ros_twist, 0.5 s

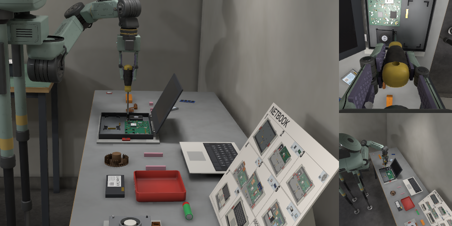R 523 21 189, 0 0 -100, -100 -5 0, 31. Base. Camera 486 -1881 592, 10 96 -28, 99 -9 4

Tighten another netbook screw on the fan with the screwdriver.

twist: {linear: {x: 0.000, y: -0.003, z: -0.007}, angular: {x: 0.00, y: 0.00, z: 1.20}}
gripper: {position: 0.021}
cmd_vel: {linear: {x: 0.000, y: 0.000}, angular: {z: 0.000}}
